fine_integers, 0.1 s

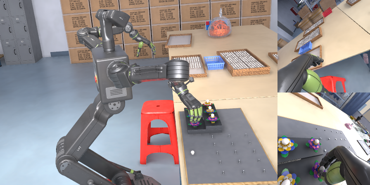R 381 -276 74, 0 0 -100, 49 -87 0, 11, tips 15 34 124, 21 58 125, 4 60 125, -13 55 122, -27 57 109. L 314 456 254, 0 0 -100, -100 0 0, 96, tips 15 12 123, 21 -106 124, 4 -106 125, -13 -107 122, -28 -104 102. Base. Camera -153 -1725 815, 17 92 -35, 97 -21 -9
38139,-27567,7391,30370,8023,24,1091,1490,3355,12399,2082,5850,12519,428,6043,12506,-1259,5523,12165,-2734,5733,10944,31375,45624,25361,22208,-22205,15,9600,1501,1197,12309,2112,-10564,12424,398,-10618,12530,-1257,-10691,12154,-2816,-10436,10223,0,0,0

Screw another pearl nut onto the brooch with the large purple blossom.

38179,-27632,7363,31314,2353,25,0,1582,3610,12335,2056,5617,12441,427,5886,12501,-1258,5383,12161,-2723,5558,10942,31385,45631,25352,22209,-22207,-2,9600,1500,1197,12309,2112,-10564,12424,398,-10618,12530,-1257,-10691,12154,-2817,-10435,10223,-9,-9,-1
